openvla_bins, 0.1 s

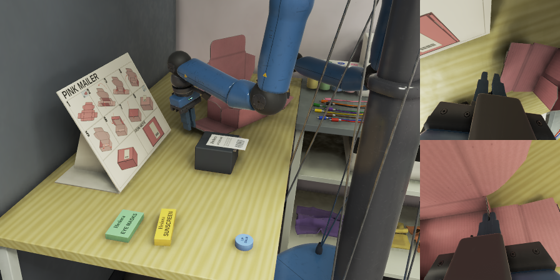R 179 -192 1711, -55 42 72, 66 -30 68, 2. L -69 -51 1423, 11 82 57, 66 -48 58, 12. Base. Camera 617, 3 -90 -43

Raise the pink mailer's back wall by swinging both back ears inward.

128 128 128 128 128 128 0 128 134 134 130 130 126 33 128 128 128
